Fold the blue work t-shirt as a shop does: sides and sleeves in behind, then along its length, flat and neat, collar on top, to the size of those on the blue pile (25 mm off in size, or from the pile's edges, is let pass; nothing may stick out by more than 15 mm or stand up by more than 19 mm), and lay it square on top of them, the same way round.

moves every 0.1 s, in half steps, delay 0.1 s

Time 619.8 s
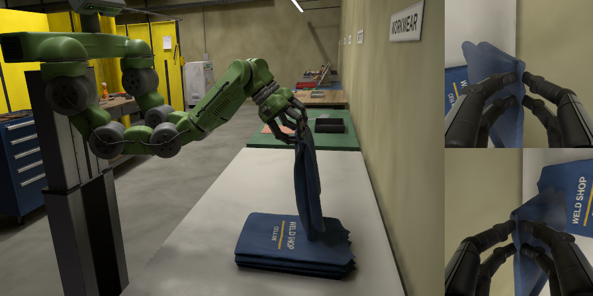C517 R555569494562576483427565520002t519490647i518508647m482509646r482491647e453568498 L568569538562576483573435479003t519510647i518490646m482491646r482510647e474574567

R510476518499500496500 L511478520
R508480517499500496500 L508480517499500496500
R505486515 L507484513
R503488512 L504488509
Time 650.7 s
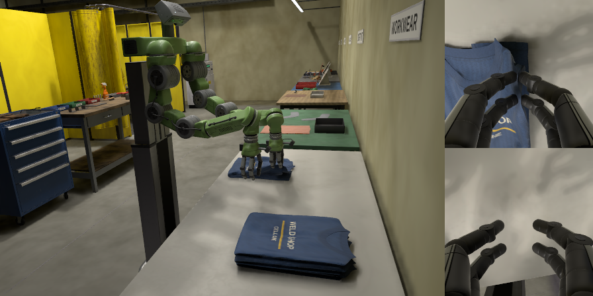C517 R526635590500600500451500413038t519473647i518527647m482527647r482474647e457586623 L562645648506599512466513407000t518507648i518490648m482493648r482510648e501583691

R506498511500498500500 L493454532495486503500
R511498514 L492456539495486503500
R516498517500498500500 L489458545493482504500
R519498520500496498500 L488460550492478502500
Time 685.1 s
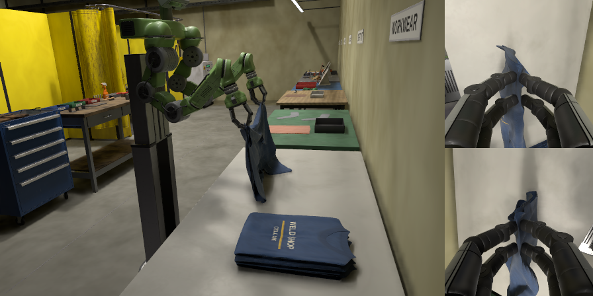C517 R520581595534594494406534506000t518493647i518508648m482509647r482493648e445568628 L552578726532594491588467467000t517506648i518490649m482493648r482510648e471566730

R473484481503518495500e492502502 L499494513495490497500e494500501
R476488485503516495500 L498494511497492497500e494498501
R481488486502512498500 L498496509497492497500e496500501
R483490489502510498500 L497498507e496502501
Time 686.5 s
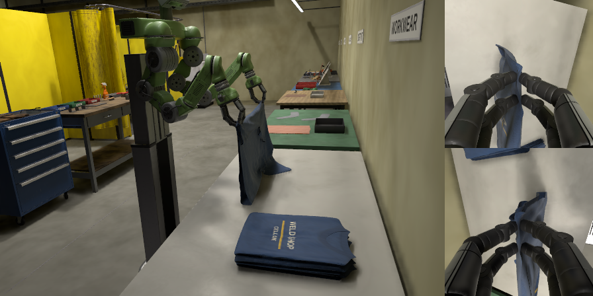C517 R513577589536593490410537524000t518493647i518508648m482509647r482493648e442568628 L552576730536593491590463477000t517506648i518490649m482493648r482510648e469566731

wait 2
B494499500
B484497500
B471495500
B460493500
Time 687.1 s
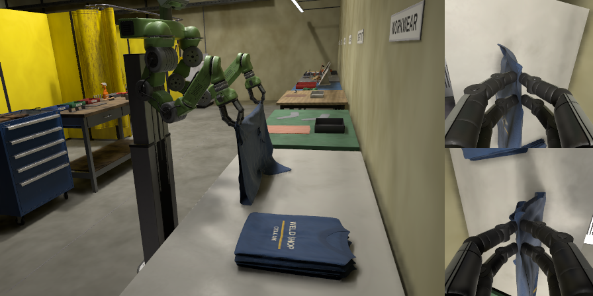C517 R510577590536593491410537524000t518493647i518508648m482509647r482493648e439568629 L549577730536593491590463477000t517506648i518490649m482493648r482510648e466566731

B449492500
L486492501 B442491500
L494496501500500498500 B438490500
L500498500 B437489500
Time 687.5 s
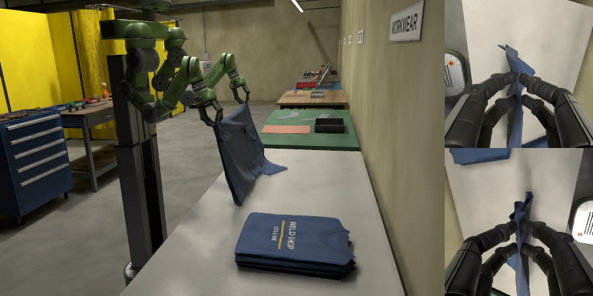C517 R486576593536593490410538524000t518493647i518508648m482509647r482493648e418568631 L525576733537593491590462477000t517506648i518490649m482493648r482510648e445566733

B437489500
B441490500
B448492500
B457493500
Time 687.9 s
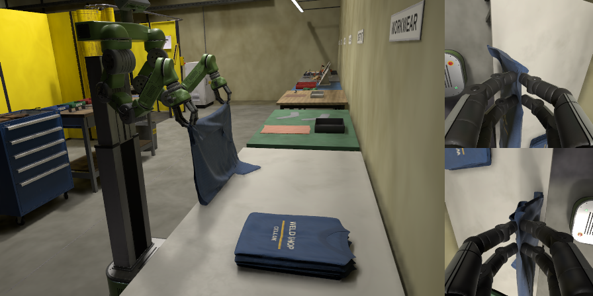C517 R460576595536593491410538524000t518493647i518508648m482509647r482493648e392568633 L499576735537592491589462476000t517506648i518490649m482493648r482510648e419566736

B467495500
B479496500
B491499500
hold
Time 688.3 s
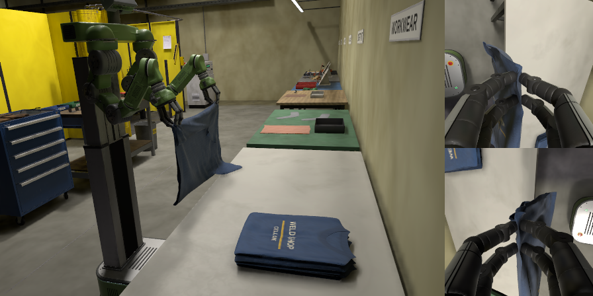C517 R446576597537592490411538524000t518493647i518508648m482509647r482493648e377568635 L485575737537592491589461477000t517506648i518490649m482493648r482510648e404566738

hold
hold
hold
hold
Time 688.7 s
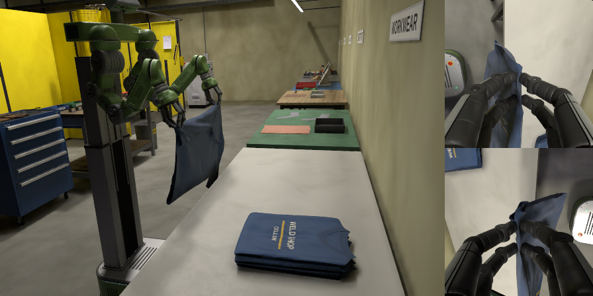C517 R450577596536593491410537524000t518493647i518508648m482509647r482493648e377568635 L488577737536593491590462476000t517506648i518490649m482493648r482510648e404566738

hold
L496498501
hold
hold
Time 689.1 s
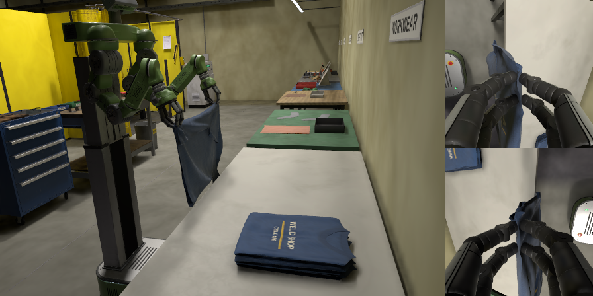C517 R448576597536593490410538524000t518493647i518508648m482509647r482493648e377568635 L487576737537592491589462477000t517506648i518490649m482493648r482510648e404566738

hold
hold
hold
hold
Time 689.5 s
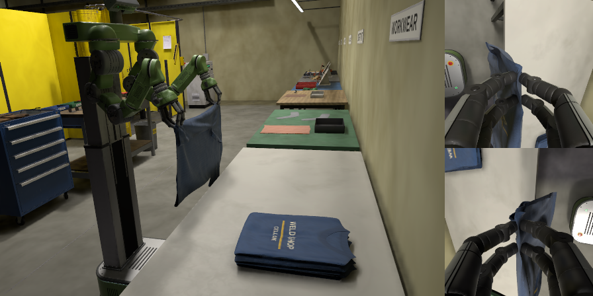C517 R448577597536593491410537524000t518493647i518508648m482509647r482493648e377568635 L488576737537593491590462476000t517506648i518490649m482493648r482510648e404566738

hold
hold
hold
hold
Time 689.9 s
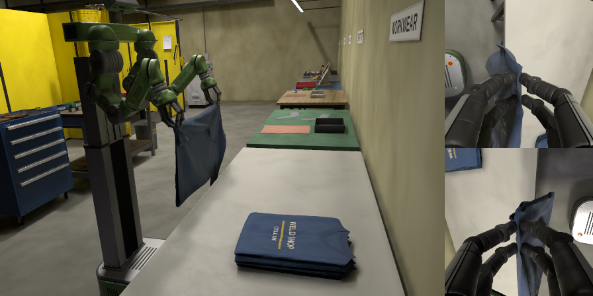C517 R448576597536593490410538524000t518493647i518508648m482509647r482493648e377568635 L487576737537593491590462477000t517506648i518490649m482493648r482510648e404566738

hold
hold
hold
hold
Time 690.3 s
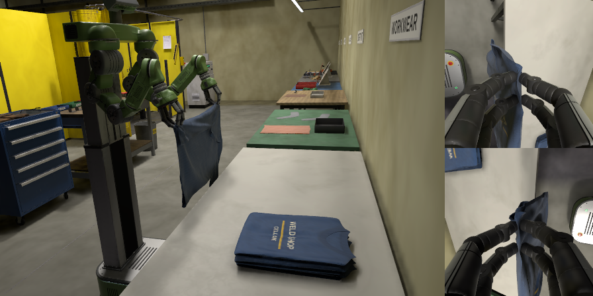C517 R448577597536593491410537524000t518493647i518508648m482509647r482493648e377568635 L487576737537593491590462476000t517506648i518490649m482493648r482510648e404566738

hold
hold
hold
hold
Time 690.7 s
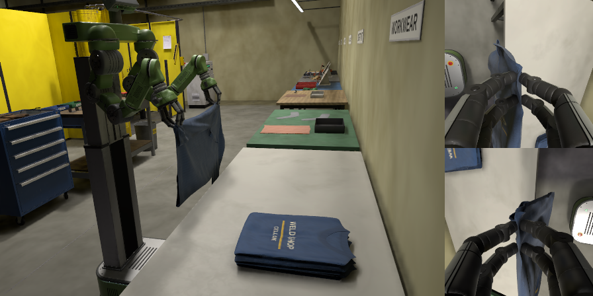C517 R448577597536593491410537524000t518493647i518508648m482509647r482493648e377568635 L487576737537593491590462477000t517506648i518490649m482493648r482510648e404566738

hold
R496502501 L496502501
R498508500e500510500 L496508501e500510500
R498518500e502520500 L498518500e502520500
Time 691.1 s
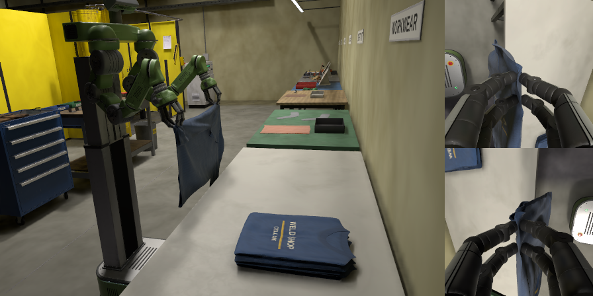C517 R448577597536593491410537524000t518493647i518508648m482509647r482493648e377569635 L487577737537593491590462476000t517506648i518490649m482493648r482510648e404566738

R498530500e500532500 L498530500e502532500
R498540500e500540500 L498540500e500540500
R498548500e498548500 L498548500e498546500
R496554501e498552500 L498552500e498550500
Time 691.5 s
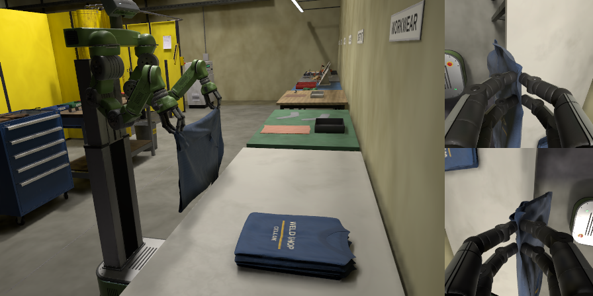C517 R448585597536593491410537524000t518493647i518508648m482509647r482493648e377575635 L487584737537593491590462476000t517506648i518490649m482493648r482510648e404573738

R496550501e500552500 L498550502e500550500
R498544500e502546500 L498544502e502546500
R498540500e502542500 L496540501e500544500
R498540500e500542500 L496540501e500542500
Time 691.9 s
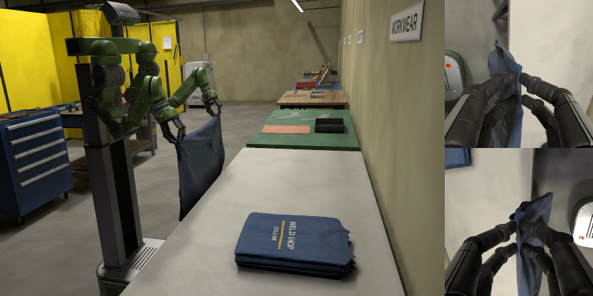C517 R448595597536593490410537524000t518493647i518508648m482509647r482493648e377586635 L487595737537593491590462477000t517506648i518490649m482493648r482510648e404583738

R498542500e500544500 L498544500e500544500
R498544500e500544500 L498544500e500544500
R498542500e500542500 L498540500e502542500
R498538500e502540500 L498536500e502540500
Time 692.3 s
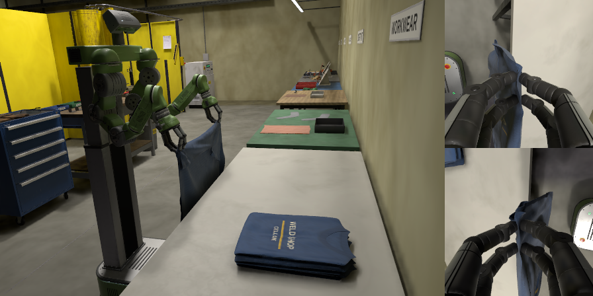C517 R448605597536593490410538524000t518493647i518508648m482509647r482493648e377595636 L487604737537593491590462477000t517506648i518490649m482493648r482510648e404593738

R498538500e502540500 L498538502e502540500
R498540500e500542500 L498542502e500542500
R496538501e500540500 L498540500e500542500
R496538501e500540500 L498538500e500540500
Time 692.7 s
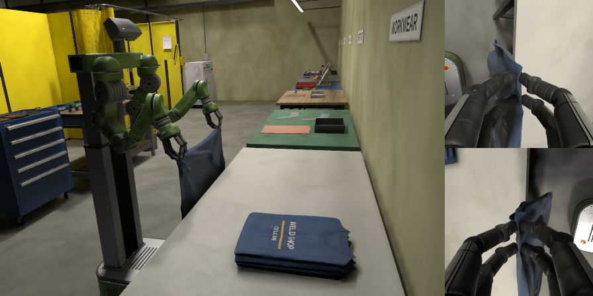C517 R448613597536593491410537524000t518493647i518508648m482509647r482493648e377604635 L487613737537593491590462477000t517506648i518490649m482493648r482510648e404601738

R498538500e500540500 L498536500e500540500
R498540500e500540500 L498540500e500540500
R498538500e502540500 L498538500e500540500
R498540500e502540500 L498540500e500540500
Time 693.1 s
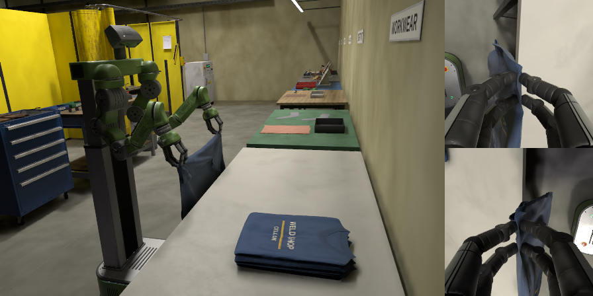C517 R448622597536593490410537524000t518493647i518508648m482509647r482493648e377612636 L487622737537593491590462477000t517506648i518490649m482493648r482510648e404610738

R498538498e502540500 L498536500e500540500
R498536500e502538500 L498536500e502538500
R498528500e502532500 L498528500e504534501
R498518500e503522497 L498518502e504524501
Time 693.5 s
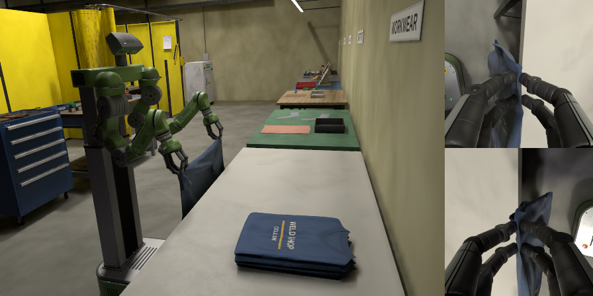C517 R448630597536593491410537524000t518493647i518508648m482509647r482493648e377621635 L487630737537593491590462476000t517506648i518490649m482493648r482510648e404618738

Re502510500
hold
Re500500500 L496500501e500502500
Le498502500
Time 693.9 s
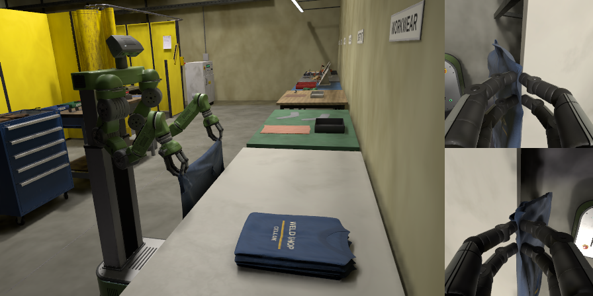C517 R448631597536593490410537524000t518493647i518508648m482509647r482493648e377623635 L487631737537593491590462477000t517506648i518490649m482493648r482510648e404621738

L498500500
hold
B505500500
B516500500
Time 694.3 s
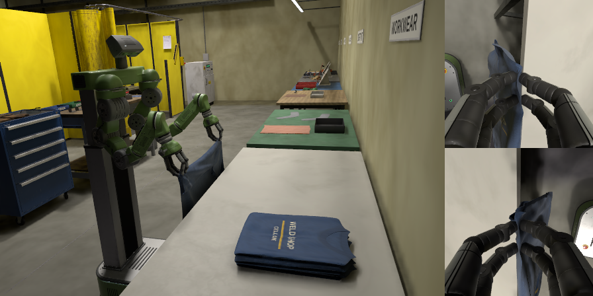C517 R448631597536593491410538524000t518493647i518508648m482509647r482493648e377623635 L487631737537593491590462476000t517506648i518490649m482493648r482510648e404621738

B529500500
B541500501
B549501501
B554501501
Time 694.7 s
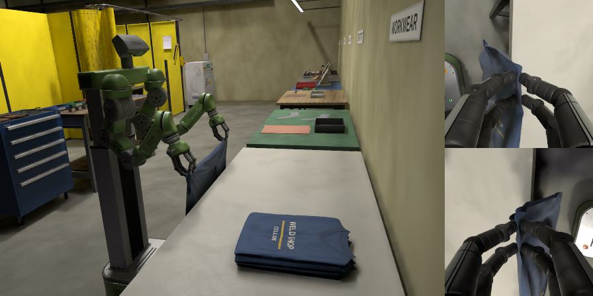C517 R460631593537593490411538524000t518493647i518508648m482509647r482493648e387623632 L499631734537592491589462477000t517506648i518490649m482493648r482510648e414621735

B553500500
B549500500
B541500500
B530501500
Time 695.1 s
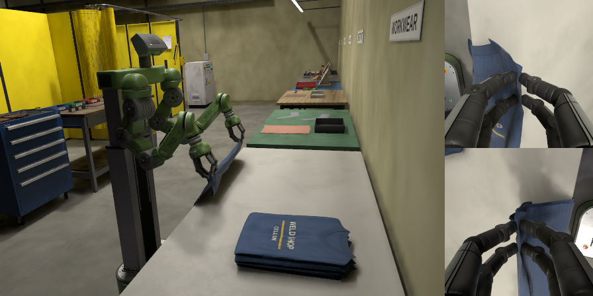C517 R483632588536593491410537524000t518493647i518508648m482509647r482493648e409623627 L522632728536593491590462477000t517506648i518490649m482493648r482510648e436621730

B517500500
hold
hold
hold
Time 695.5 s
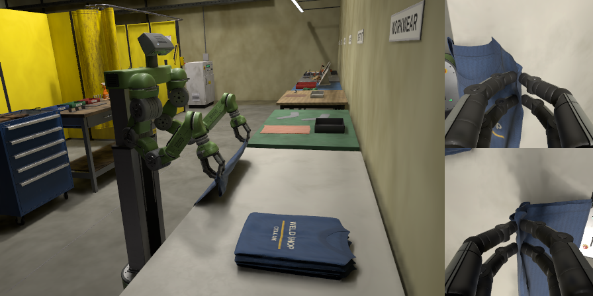C517 R489632586536593491410537524000t518493647i518508648m482509647r482493648e417623625 L527631726537593491590462477000t517506648i518490649m482493648r482510648e444621727

hold
hold
hold
hold
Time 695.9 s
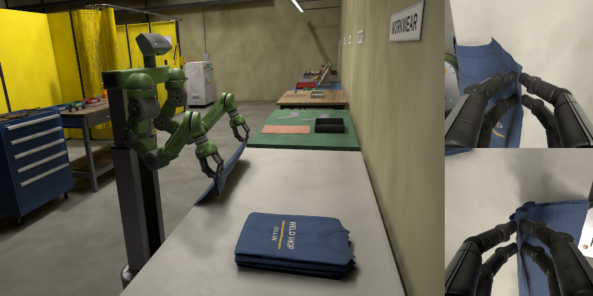C517 R488631586536593491410537524000t518493647i518508648m482509647r482493648e417623625 L527631727537593491590462477000t517506648i518490649m482493648r482510648e444621727

hold
hold
R498500500 L500500500
R504502499 L504502499
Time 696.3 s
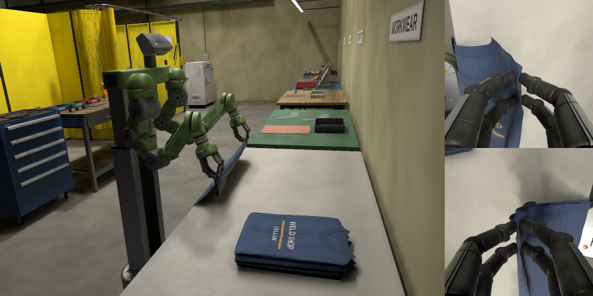C517 R488631586536593491410538524000t518493647i518508648m482509647r482493648e417623625 L527631727537593491590462477000t517506648i518490649m482493648r482510648e444621727

R508506498e504500499 L508506498e504498499
R510508498e504500499 L510508500e504496499
R512510497e506502499 L514510499e508500500
R515512495e507500496 L516512499
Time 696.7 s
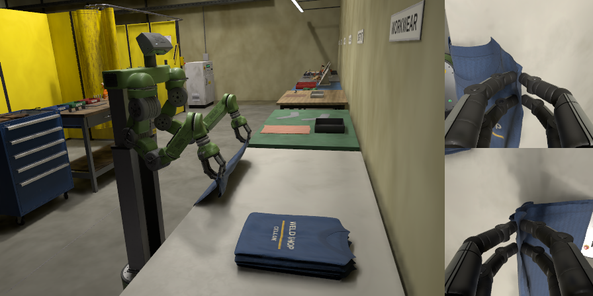C517 R490633586536593491410537524000t518493647i518508648m482509647r482493648e417624624 L529633726536593491590462477000t517506648i518490649m482493648r482510648e445621727

R521514495e507498496 L522514497
R525516494e511502494 L526518496
R529518494 L530520496
R531520491 L532520495
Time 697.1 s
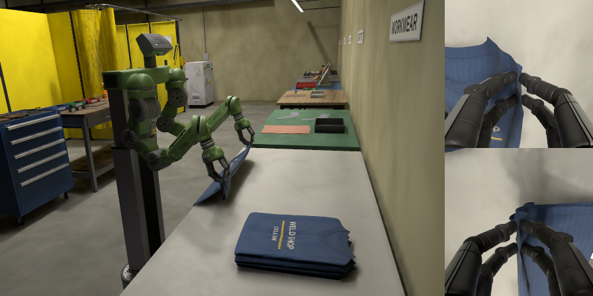C517 R495637584536593491410537524000t518493647i518508648m482509647r482493648e419624623 L534637725536593491590462477000t517506648i518490649m482493648r482510648e448623727

R535520490 L535520492
R537522490 L539522491
R541522489500500498500 L541522491
R543524489 L543522491
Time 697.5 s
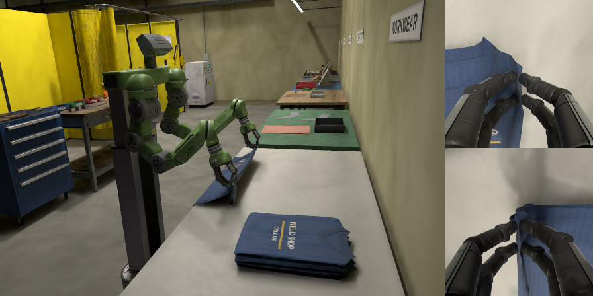C517 R503641582536593491410537524000t518493647i518508648m482509647r482493648e425626621 L542642723536593491590463477000t517506648i518490649m482493648r482510648e454625727

R545524488499500496500 L545524488
R546522488 L548524487499500496500
R548522487499500496500 L548522487
R548520487 L548520487499500496500
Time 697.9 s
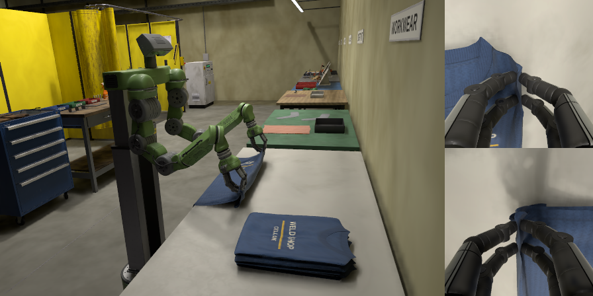C517 R513647580537592491411538523000t518493647i518508648m482509647r482493648e431627618 L553647721537592490589462477000t517506648i518490649m482493648r482510648e461626727

R550518487497500497500 L550518487499500494500
R550518487499500494500 L550516487
R548516487 L548514487499498496500
R548512487499500496500 L548514487499498496500
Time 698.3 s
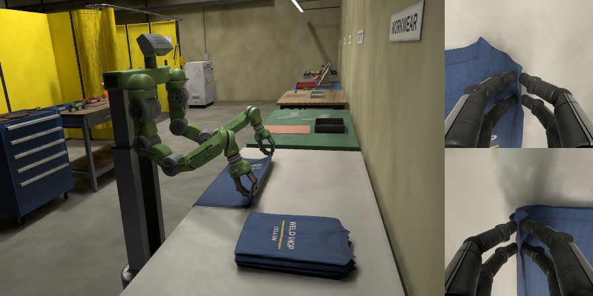C517 R525651577539591490411540523000t518493647i518508648m482509647r482493648e438628615 L564651718539592490589460477000t517506648i518490649m482493648r482510648e468626726

R546510488497500497500 L547512490499500494500
R546510488499502494500 L547510490
R545510488499502494500 L545508488499500494500
R541508489499500494500 L543508489
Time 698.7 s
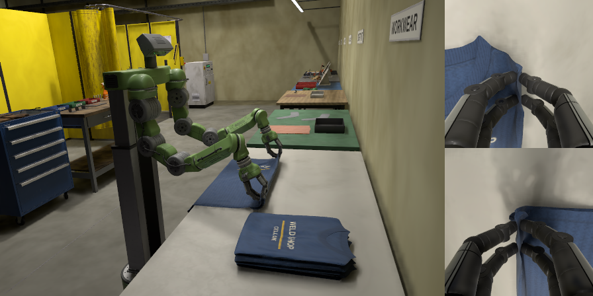C517 R535654574541591490412542523000t518493647i518508648m482509647r482493648e444626613 L574654715541591489588458477000t517506648i518490649m482493648r482510648e476625725

R539506489 L539506489499500496500
R537504490499500496500 L535504492499498496500
R533504493499500496500 L531504491499498494500
R529502494499500496500 L529504494
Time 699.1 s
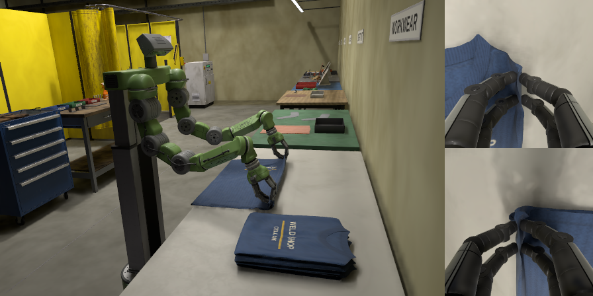C517 R544656572543590489413544522000t518493647i518508648m482509647r482493648e450624611 L583656713543590489587456478000t517506648i518490649m482493648r482510648e482623724

R525502492499500496500 L525502494499500496500
R521502493 L521500495
R516500497499500496500 L518500496
R512498497 L514498497499500496500
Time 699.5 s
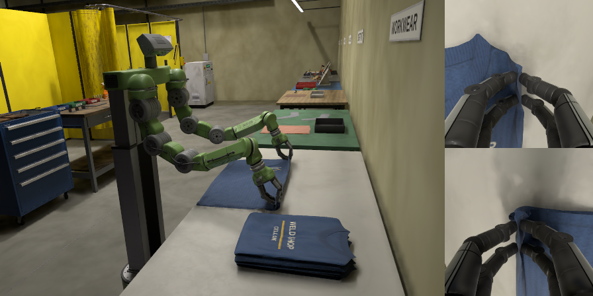C517 R550657570545589489414546522000t518493647i518508648m482509647r482493648e454622609 L589657712545589489586454478000t517506648i518490649m482493648r482510648e485621723

R508500498 L507500496
R504498499 L504498499
R500498500
hold
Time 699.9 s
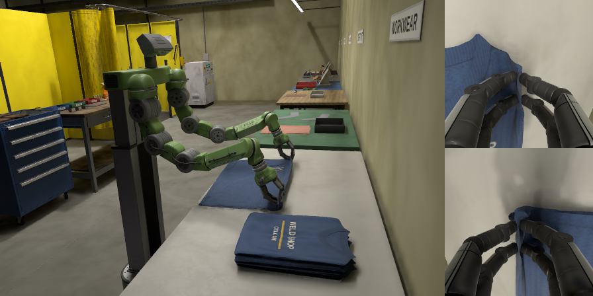C517 R551657570546588489414547522000t518493647i518508648m482509647r482493648e455622609 L591657711546588488585453478000t517506648i518490649m482493648r482510648e487620723

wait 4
Rt501525485m500464476r500537475 Lt502472483r500462475
Rt501516490i500473483m500474484r500527483 Lt502481489i500530482m500527483r500472483
Rt501497497i500497495m500497495r500502495 Lt502503496i500505494m500502495r500496494
Rt500481500i500518499m500517499r500482499 Lt502519499i500484498m500481499r500516499
Rt500478501i500523500m500521500r500477500 Lt501522499i500479499m500477500r500520499
Rt500480501i500524501m500523501r500476501 Lt500521501i500477501m500475501r500523501
